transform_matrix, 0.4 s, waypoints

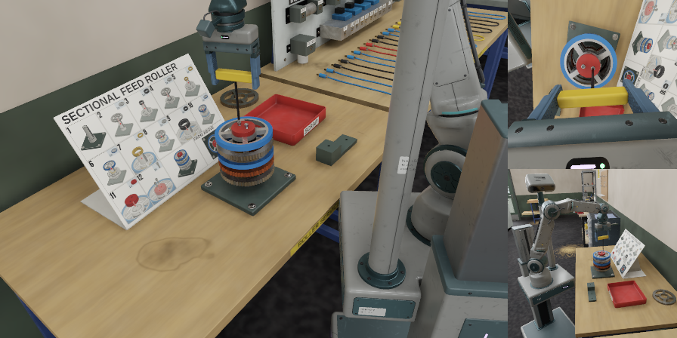R 218 462 294, 0 0 -100, 25 97 0, 89. Base. Camera -630 281 682, 79 15 -59, 13 -99 -7
matrix: -0.967 0.255 -0.002 0.218 0.255 0.967 -0.002 0.462 0.001 -0.003 -1.000 0.294; gripper: 0.089
base: 0.000 0.000 0.000

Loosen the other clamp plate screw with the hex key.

matrix: -0.406 0.914 -0.007 0.217 0.914 0.406 -0.003 0.463 0.000 -0.007 -1.000 0.294; gripper: 0.079
